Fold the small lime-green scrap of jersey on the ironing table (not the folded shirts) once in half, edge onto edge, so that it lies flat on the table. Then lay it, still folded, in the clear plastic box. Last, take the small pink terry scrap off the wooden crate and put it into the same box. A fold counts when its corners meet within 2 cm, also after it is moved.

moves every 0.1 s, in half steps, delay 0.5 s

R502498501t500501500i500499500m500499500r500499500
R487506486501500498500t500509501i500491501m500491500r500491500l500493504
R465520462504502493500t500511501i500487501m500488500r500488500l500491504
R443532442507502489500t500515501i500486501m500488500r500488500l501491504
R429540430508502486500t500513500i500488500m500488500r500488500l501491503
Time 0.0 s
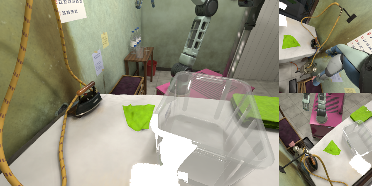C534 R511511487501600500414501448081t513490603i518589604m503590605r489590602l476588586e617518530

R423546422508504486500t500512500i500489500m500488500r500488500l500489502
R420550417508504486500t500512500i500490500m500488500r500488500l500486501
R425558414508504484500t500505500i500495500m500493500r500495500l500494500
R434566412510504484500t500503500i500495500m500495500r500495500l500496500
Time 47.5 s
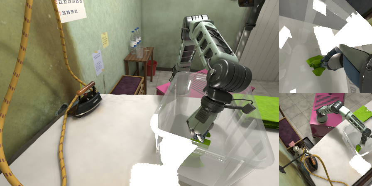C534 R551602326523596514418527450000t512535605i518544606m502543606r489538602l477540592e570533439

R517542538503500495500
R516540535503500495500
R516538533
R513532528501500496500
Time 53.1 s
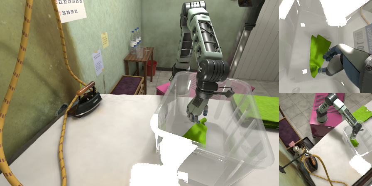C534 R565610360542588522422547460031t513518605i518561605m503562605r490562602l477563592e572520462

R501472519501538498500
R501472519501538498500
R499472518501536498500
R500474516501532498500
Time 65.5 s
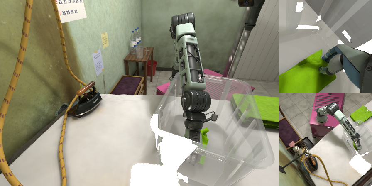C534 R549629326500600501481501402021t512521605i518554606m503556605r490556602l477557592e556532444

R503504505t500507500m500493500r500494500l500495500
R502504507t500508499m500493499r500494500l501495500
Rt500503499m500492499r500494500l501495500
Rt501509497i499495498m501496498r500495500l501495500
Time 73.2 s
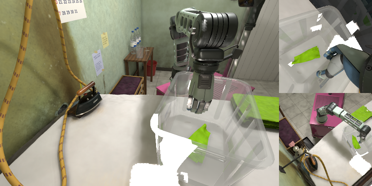C534 R549571342510587549484550415049t512508604i518570605m503571605r490571602l477573592e556531445

R438512612502502501500
R438512612
R438516612
R442520611499500502500
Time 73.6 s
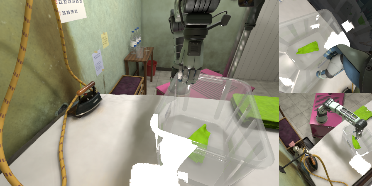C534 R542555358510587549484550415050t512508604i518570605m503571605r490571602l477573592e557523459

R442524611
R446528610
R446534612498500499500
R450538613498500501500
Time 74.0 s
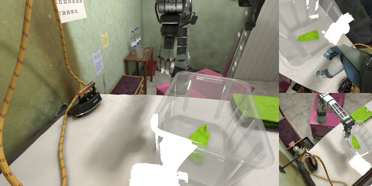C534 R528558383510586549483550415050t512508604i518570605m503571605r490571602l477573592e562515480

R452542612
R455546610498500501500
R457550609
R459552609498500501500
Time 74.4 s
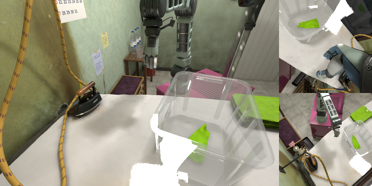C534 R516563407510587549483550415050t512508604i518570605m503571605r490571602l477573592e571512493

R457552609
R457552609498500501500
R458552607498500501500
R457552609498500501500
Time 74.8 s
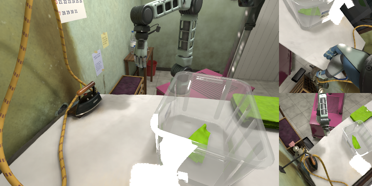C534 R505573431510588547482548414050t512508604i518570605m503571605r490571602l477573592e580511502

R458552607498500501500
R456556606498500501500
R453558599498500501500
R450562596496500501500
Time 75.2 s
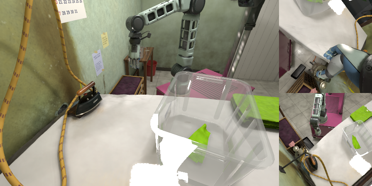C534 R496585455509589545482546413050t512508604i518570605m503571605r490571602l477573592e584510505

R446566595496500501500
R446570589495500503500
R443574584493500502500
R440578579491500502500e404518512
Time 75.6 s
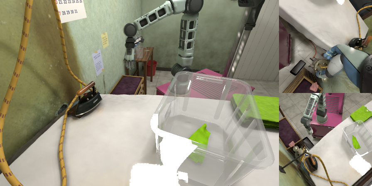C534 R486597478509590543482544412050t512508604i518570605m503571605r490571602l477573592e581510506

R437580575491500502500
R436580570491500504500
R433586565491500504500
R434586561491500504500
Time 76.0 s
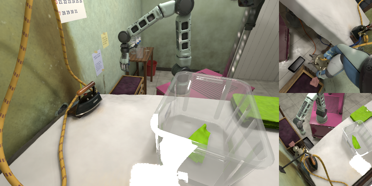C534 R475612498508592539481540410050t512508604i518570605m503571605r490571602l477573592e567512505

R432588561491500504500
R432586561491500504500
R433586559489500501500
R436584556489500501500
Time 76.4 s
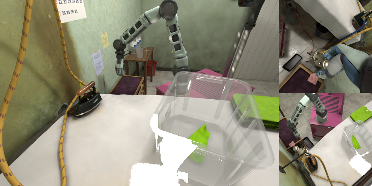C534 R461630515507594533481534408050t512508604i518570605m503571605r490571602l477573592e544517508

R441578553491500504500
R449566546493500504500
R456556540495500503500
R470538527495500503500
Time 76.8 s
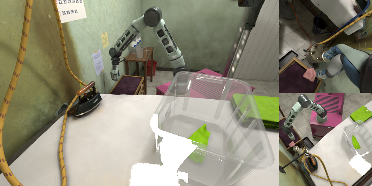C534 R446649528505596526480526406050t512508604i518570605m503571605r490571602l477573592e522528517

R489516512498500501500
R499498502
hold
hold
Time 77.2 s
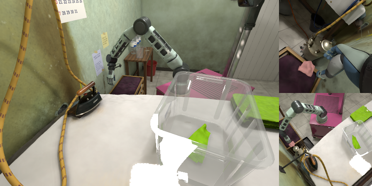C534 R433667540504598519480519404050t512508604i518570605m503571605r490571602l477573592e504544529

hold
hold
hold
R503496495
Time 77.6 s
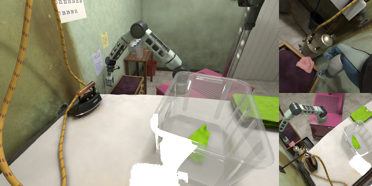C534 R429672543504598517480517404050t512508604i518570605m503571605r490571602l477573592e500549533

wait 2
R500498500
hold
R502502499
R509528498496500501500
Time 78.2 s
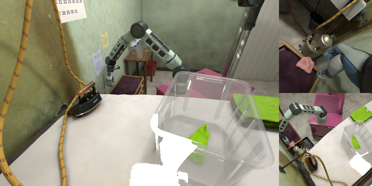C534 R429672543504598517480517404050t512508604i518570605m503571605r490571602l477573592e500549533

R515560500489500503500
R518584503484500504500e473550549
R519596499482500504500
R519596499482500504500
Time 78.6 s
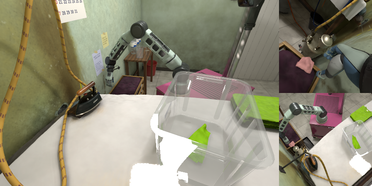C534 R429672543504598517480517404050t512508604i518570605m503571605r490571602l477573592e500549533

R516590500484500504500
R511580499
R506570500496500501500
R504554499
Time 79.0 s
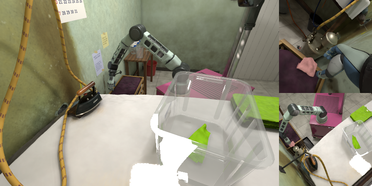C534 R432687542502600508479509403050t512508604i518570605m503571605r490571602l477573592e497555539

R502540501498500501500e485534511
R500520500
hold
hold
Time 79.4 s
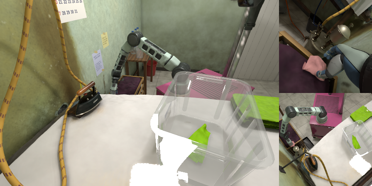C534 R434706542500600500480500402050t512508604i518570605m503571605r490571602l477573592e492570551

hold
hold
R502498499
R502500499
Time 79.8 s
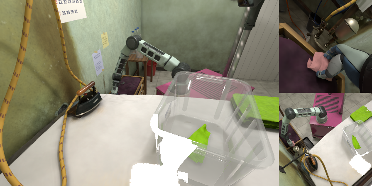C534 R435714542500600498480498402050t512508604i518570605m503571605r490571602l477573592e488577553

R502502501
hold
R500500500
R501502498
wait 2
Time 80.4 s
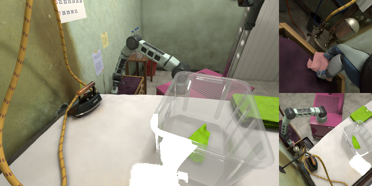C534 R435714542500600498480498402050t512508604i518570605m503571605r490571602l477573592e488577554

R502500501
hold
hold
Rt500504501i500497500m500497500r500497500l500496500
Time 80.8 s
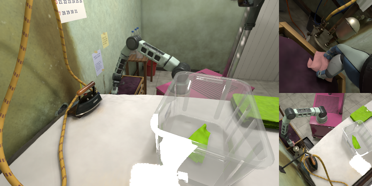C534 R435715542500600498480498402050t513508604i518570605m503571605r490571602l477573592e488578554

Rt500506500i500495500m500495500r500495500l500495500
Rt500505500l500495500
Ri500495500m500495500r500495500l500495500
Rt500504500i500495500m500495500r500495500l500495500
Rt500505500i500495500m500495500r500495500l500495500
R502502499i500495500m500495500r500495500l500495500
Rt500505500i500494500m500495500r500495500l500495500
Rt500505500i500494500m500495500r500495500l500495500
R501500498i500494500m500495500r500495500l500495500
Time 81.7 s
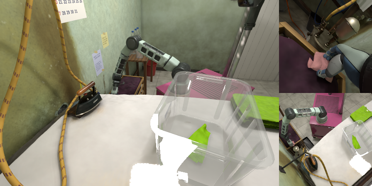C534 R435715542500600498479498402043t513511604i517566605m503566605r490566602l477567592e488578554

Rt500506500i500494500m500495500r500495500l500495500
Rt500506500i500493500m500495500r500495500l500495500
Rt500507500i500493500m500495500r500495500l500495500
R502502499t500507500i500492499m500495500r500495500l500495500
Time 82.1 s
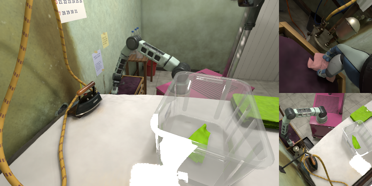C534 R435715542500600498479498402036t512512605i517560606m503560605r490560602l477560592e488578554

Rt500508500i500492499m500495500r500495500l500495500
R502500499t500504499i500493499m500495500r500495500l500495500
Ri500494500m500495500r500495500l501495500
Ri500495499m500495500r500495500l501494500
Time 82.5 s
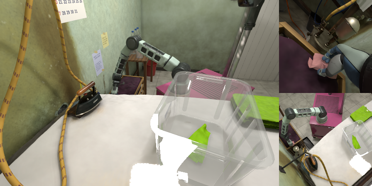C534 R435715542500600498479498402027t512514605i518554606m503554605r490554602l477554592e488578554

Ri500494499m500495500r500495500l500494500
Ri500495498m500494500r500495500l500495500
R502502499m500494500r500495500
Rt501507500i500499500m500498499
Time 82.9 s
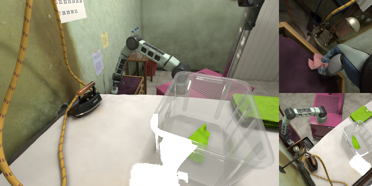C534 R435715542500600498479498402017t512517605i518546605m503548605r490548602l476548592e488578554

R502500501t501514498i499497499m501497498
Rt502520496i499493497m501496497
Rt502521495i499491496m501494497
hold
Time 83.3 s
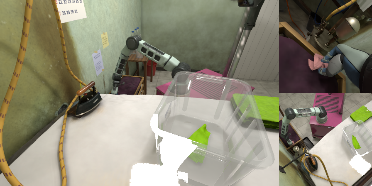C534 R435715542500600498480498402013t512517604i518541605m503543606r489542602l476541592e488578554

hold
R502476499m500493497
R502448499t502518495
R502430499502500501500
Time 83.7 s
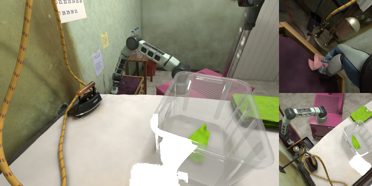C534 R435715542500600498480498402009t512520605i518540605m503542606r489538603l477540592e488578554

R506422500504500499500i498492496
R510410501509500498500m501494497
R514398502513500497500t503517495
R518388501518500496500e542412434
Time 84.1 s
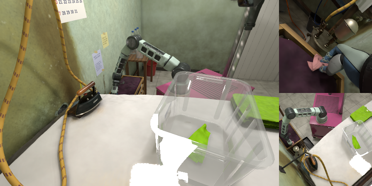C534 R435712542500600498480498402004t511523604i519539604m503541606r489538603l477540592e489577553

R520386501520500495500e548414428
R521390499520500495500e551422433
R520398501518500496500e551434441
R518408501518500496500e548444451
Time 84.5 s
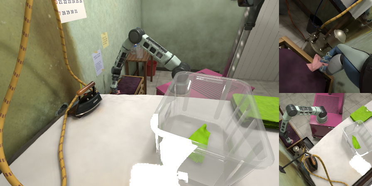C534 R436694542500600503479503402004t512523604i519539604m503540606r489538603l477540592e495563548

R516424500515500498500e539458461
R510454501509500498500
hold
hold
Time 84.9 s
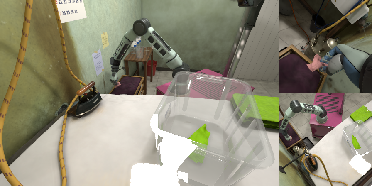C534 R440671543504598517480517404004t512523604i520539604m504540605r489538603l477540592e505545534

hold
hold
hold
hold
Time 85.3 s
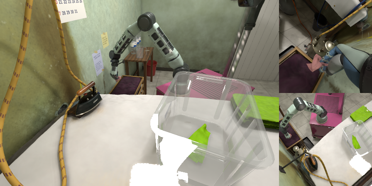C534 R442658544505597525480526406004t512523604i519539604m504539605r489538603l477540592e514535526

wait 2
R519468484502498499500
R534438465506498500500
R544414451508498500500
R551406447509498498500
R556398444509498498500
R557394440509498498500
R558392437509498498500
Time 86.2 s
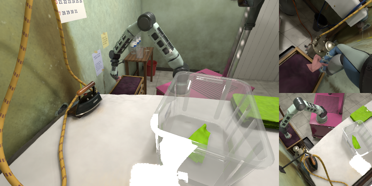C534 R444656542506596526481527406004t512523604i519539604m504539605r489538603l477540592e515534524

R558394435509498498500
R559396433509498498500
R559400431509498498500
R560404427509498498500
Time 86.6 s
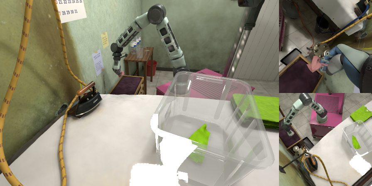C534 R454636531506595532482533407004t512523604i519538604m504539605r489538603l477540592e533522515

R561408423507496498500
R562412419507496498500
R563414415507498498500
R562420413504496499500
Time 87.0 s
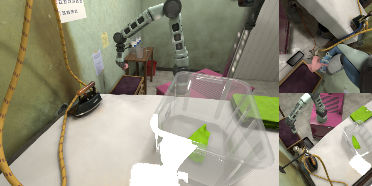C534 R466614518506592539484539409004t512523604i519538604m504539605r489538603l477540592e557513508

R563422411504496499500
R562426407504496499500
R563430403504496499500
R563434401502496499500
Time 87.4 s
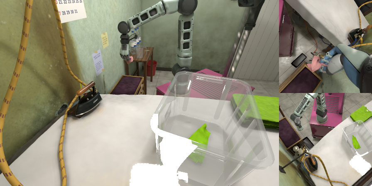C534 R478593501506590544487545411003t512523604i519538604m504539605r489538603l477540592e577511506

R563438401502496499500
R562442398502496499500
R562442396502496501500
R562446396502496501500
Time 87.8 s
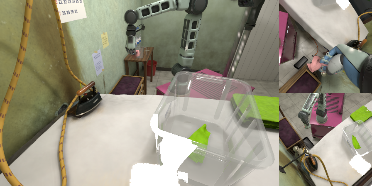C534 R491577481505588548490548413003t512523604i519538604m504539605r489538603l477540592e590511507

R564448397502496499500
R565452395502496499500
R564458391502496499500
R564464389502496501500
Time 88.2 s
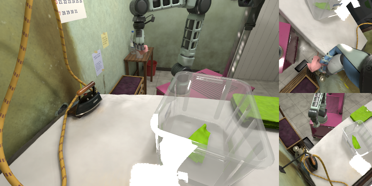C534 R504563459504586550493551414003t512523604i519538604m504539605r489538603l477540592e594511507

R564470391502494501500
R565476387
R563482386501496498500
R565488385502494499500
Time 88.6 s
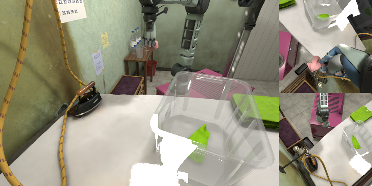C534 R518552436502585552495552415003t512523604i519538604m504539605r489538603l477540592e591511505

R563494386
R563498386502496499500
R563504386502496499500
R563514384502496501500
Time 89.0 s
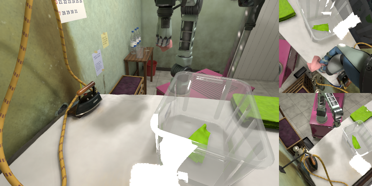C534 R531545412500584554498554416003t512523604i519538604m504539605r489538603l477540592e579511498

R559528391502496501500
R546564419502496501500e480534427
R530600450
R512616485500498500500
